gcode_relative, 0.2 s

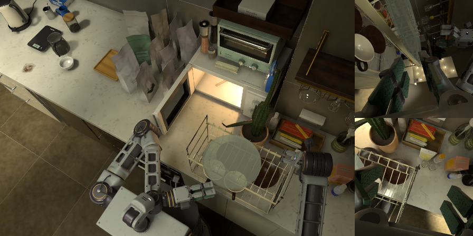R 509 -434 392, 34 9 -94, 7 -100 -7, 112. L 274 -174 298, 69 -71 -16, 11 -11 99, 30. Camera 28 -330 1460, 35 33 -87, 51 -85 -12

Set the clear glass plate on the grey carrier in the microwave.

T2 G91 G1 X10.2 Y-2.4 Z-5.1 A0.6 B0.5 C0.5 S30.0
